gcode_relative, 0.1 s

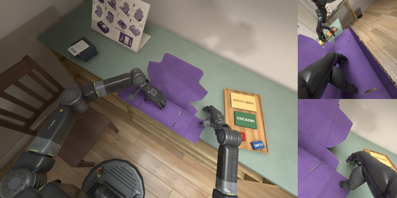R 699 -222 851, 5 31 -95, 98 15 10, 66, tips 15 6 124, 21 87 125, 4 87 125, -13 88 122, -28 90 109. L 623 52 816, 1 -2 -100, -10 99 -2, 92, tips 15 7 124, 21 -100 126, 5 -99 125, -13 -101 121, -27 -98 106. Base. Camera 319 -62 1602, 37 18 -91, 54 -84 5

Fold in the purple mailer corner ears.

T1 G91 G1 X-0.6 Y8.5 Z-0.4 A0.0 B0.0 C0.0 S66.1
T2 G91 G1 X0.0 Y0.0 Z0.0 A0.0 B0.0 C0.0 S92.2
